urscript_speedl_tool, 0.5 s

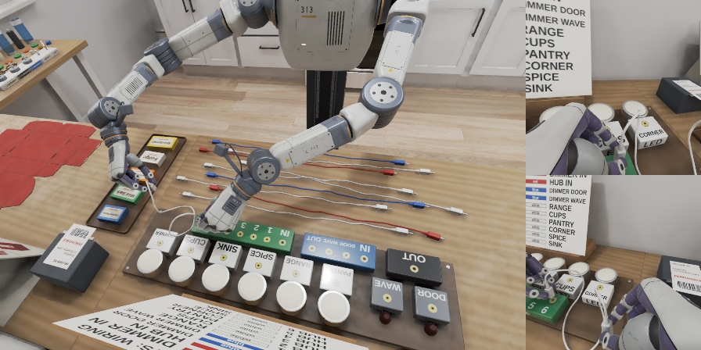R -381 572 489, 55 82 -16, -28 0 -96, 2, tips 16 35 124, 16 59 125, 7 45 63, -10 43 56, -22 41 51. L -232 614 389, -70 70 15, 27 7 96, 3, tips 17 -34 124, 16 -57 125, 6 -45 63, -10 -43 56, -22 -41 51. Base. Camera 1485, -9 75 65, 99 12 0

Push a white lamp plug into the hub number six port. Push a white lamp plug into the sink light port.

speedl(in_tool([0.000, 0.000, 0.000, 0.00, 0.00, 0.00]), a=5) # right
rq_move(255) # right
set_thumb([-0.002, 0.000, -0.002]) # right
set_index([0.000, 0.000, 0.000]) # right
set_middle([0.000, 0.000, 0.000]) # right
set_ring([0.000, 0.000, 0.000]) # right
set_little([0.000, 0.000, 0.000]) # right
speedl(in_tool([-0.002, 0.001, 0.003, 0.00, 0.00, 0.00]), a=5) # left
rq_move(255) # left
set_thumb([-0.002, -0.005, -0.002]) # left
set_index([0.002, 0.007, -0.002]) # left
set_middle([0.000, 0.000, 0.000]) # left
set_ring([0.000, 0.000, 0.000]) # left
set_little([0.000, 0.000, 0.000]) # left
set_base([0.000, 0.000, 0.000])
